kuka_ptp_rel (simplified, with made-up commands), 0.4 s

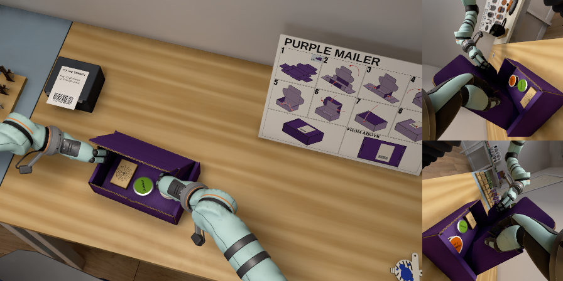R joints 35 60 -50 117 85 -39 -35, 424 -118 146, 41 19 -89, 1 98 21, 0, tips 15 39 103, 17 51 103, 2 44 107. L joints 38 52 -51 116 74 -44 -22, 424 71 144, 41 -19 -89, -3 98 -22, 0, tips 14 -39 104, 17 -50 103, 2 -47 108. Torso joints 320. Base. Camera 84 -366 1346, 36 16 -92, 38 -92 -1

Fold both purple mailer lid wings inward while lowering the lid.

R: PTP_REL {A1 -12.52, A2 -2.58, A3 2.54, A4 3.16, A5 -21.32, A6 10.13, A7 -8.53}
R: GRIP(0.6)
L: PTP_REL {A1 -12.40, A2 -2.51, A3 1.74, A4 3.31, A5 -22.29, A6 8.64, A7 -8.24}
L: SET_thumb({thumb_x -1.2, thumb_y 0.5, thumb_z -0.6})
L: SET_index({index_x -0.7, index_y -2.3, index_z 1.1})
